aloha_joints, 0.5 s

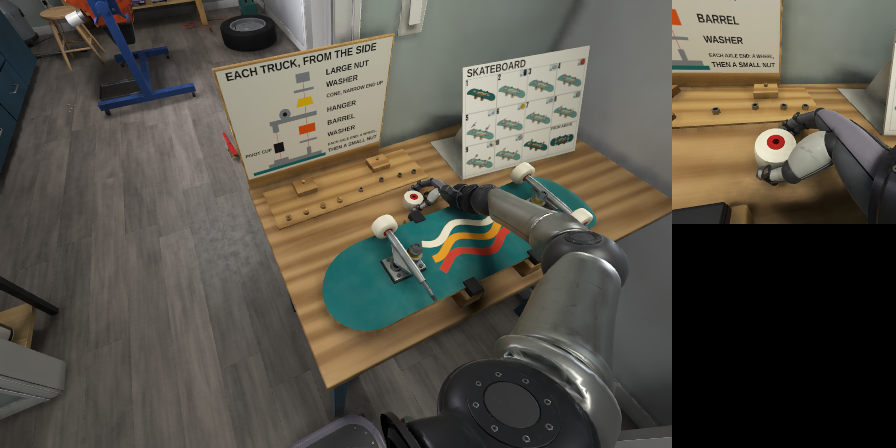R joints 60 72 86 54 -2 -29 -36, 544 -468 19, 36 62 -70, 87 -50 0, 51, tips 13 6 105, 20 69 105, 5 69 106, -8 34 56. Torso joints 789. Base. Head -25 52. Camera 119 -35 635, 56 -26 -79, -42 -91 0
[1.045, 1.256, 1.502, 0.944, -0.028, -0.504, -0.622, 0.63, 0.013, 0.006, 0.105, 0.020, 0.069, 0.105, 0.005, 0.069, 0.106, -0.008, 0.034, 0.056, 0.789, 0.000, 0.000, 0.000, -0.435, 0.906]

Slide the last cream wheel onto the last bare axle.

[1.083, 1.284, 1.481, 0.986, -0.063, -0.492, -0.584, 0.41, 0.014, 0.021, 0.104, 0.019, 0.060, 0.105, 0.005, 0.060, 0.104, -0.008, 0.034, 0.052, 0.789, 0.000, 0.000, 0.000, -0.435, 0.906]
